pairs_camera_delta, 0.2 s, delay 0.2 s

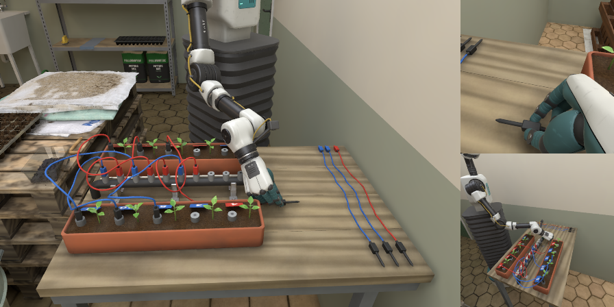R 135 129 848, 55 71 44, -2 54 -84, 1, tips 15 35 125, 16 57 126, 7 44 65, -10 41 57, -21 40 52. Base. Camera 586, 1 -85 -53

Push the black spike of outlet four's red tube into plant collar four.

position x=+1 y=-49 z=-32 rotation rx=-0.4 ry=-2.6 rz=+2.8 grip=-1 thumb thumb_x=+2 thumb_y=+16 thumb_z=-6 index index_x=+2 index_y=-15 index_z=-5 middle middle_x=+0 middle_y=+1 middle_z=-2 ring ring_x=-1 ring_y=+1 ring_z=-1 little little_x=+0 little_y=+0 little_z=-1 | base forward=+0 left=+0 turn_left=+0.0
